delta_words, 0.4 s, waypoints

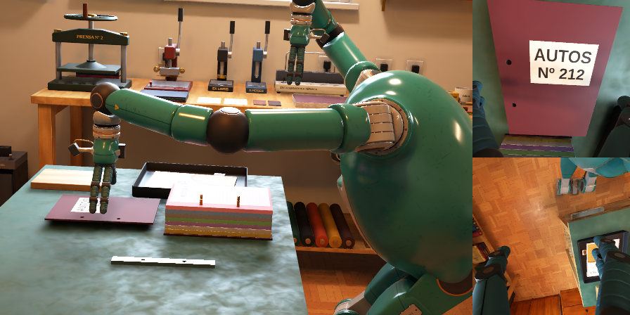R 189 257 1961, 0 100 0, -21 0 -98, 126, tips 0 -75 146, 12 74 147, -12 74 147. L -275 498 1484, -1 100 1, -2 -1 100, 126, tips 0 102 126, 12 -101 130, -12 -102 129. Base. Camera 538, 1 25 97, 100 -5 0

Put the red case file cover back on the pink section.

R right 0 L down 18t500500500i500500500m500500500 B500500500
